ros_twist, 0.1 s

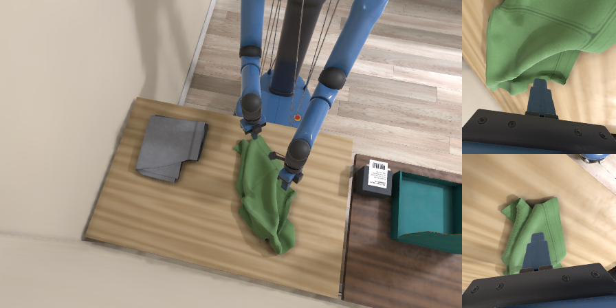R 546 -95 122, 14 14 -98, -64 77 2, 0. L 736 74 121, 38 0 -93, -79 53 -32, 0. Base. Camera 1038 -59 1280, -32 -9 -94, -23 97 -2

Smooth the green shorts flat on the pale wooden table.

right_twist: {linear: {x: 0.000, y: 0.000, z: -0.092}, angular: {x: 0.00, y: 0.00, z: 0.00}}
right_gripper: {position: 0.000}
left_twist: {linear: {x: 0.001, y: 0.000, z: -0.092}, angular: {x: 0.00, y: 0.00, z: 0.00}}
left_gripper: {position: 0.000}
cmd_vel: {linear: {x: 0.000, y: 0.000}, angular: {z: 0.00}}
